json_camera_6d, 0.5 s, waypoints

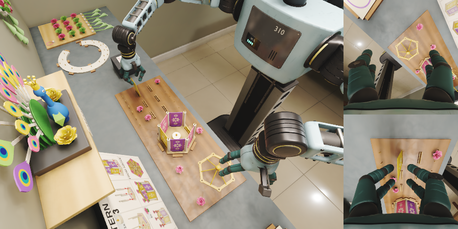R -180 -173 903, 1 57 82, 84 -45 30, 26, tips 19 -21 131, 19 21 131, -19 21 131, -19 -21 131. L 212 161 541, 0 56 83, -98 -15 10, 112, tips 19 66 131, 19 -66 131, -19 -66 131, -19 66 131. Base. Camera 789, 0 -56 -83
{"right": {"position": [-0.180, -0.173, 0.903], "rotation": [-0.547, -0.687, 0.477, 0.837, -0.455, 0.304], "gripper": 0.026, "thumb": [0.019, -0.021, 0.131], "index": [0.019, 0.021, 0.131], "middle": [-0.019, 0.021, 0.131], "ring": [-0.019, -0.021, 0.131]}, "left": {"position": [0.212, 0.161, 0.541], "rotation": [-0.175, 0.817, -0.549, -0.985, -0.146, 0.096], "gripper": 0.112, "thumb": [0.019, 0.066, 0.131], "index": [0.019, -0.066, 0.131], "middle": [-0.019, -0.066, 0.131], "ring": [-0.019, 0.066, 0.131]}, "base": [0.000, 0.000, 0.000]}

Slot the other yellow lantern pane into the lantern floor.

{"right": {"position": [-0.184, -0.163, 0.924], "rotation": [-0.534, -0.697, 0.478, 0.846, -0.443, 0.299], "gripper": 0.027, "thumb": [0.019, -0.022, 0.132], "index": [0.019, 0.021, 0.131], "middle": [-0.019, 0.021, 0.131], "ring": [-0.019, -0.022, 0.131]}, "left": {"position": [0.212, 0.161, 0.541], "rotation": [-0.175, 0.817, -0.549, -0.985, -0.146, 0.096], "gripper": 0.112, "thumb": [0.019, 0.066, 0.131], "index": [0.019, -0.066, 0.131], "middle": [-0.019, -0.066, 0.131], "ring": [-0.019, 0.066, 0.131]}, "base": [0.000, 0.000, 0.000]}
